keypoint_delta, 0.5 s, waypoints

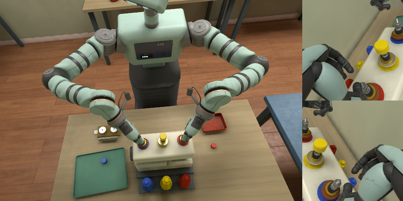R -82 620 243, 19 97 13, 56 1 -83, 12, tips 14 21 90, 15 55 91, 5 37 62. L 94 629 257, -22 97 11, 43 0 90, 12, tips 14 -22 90, 14 -56 91, 5 -37 62. Base. Camera 903, -5 83 55, 100 6 0

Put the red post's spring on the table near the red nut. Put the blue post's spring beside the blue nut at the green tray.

R508539501504500502504500502t500501501i499502501m500500501 L499536499502501504498501496t500500500i500499500m500500501 B500500500
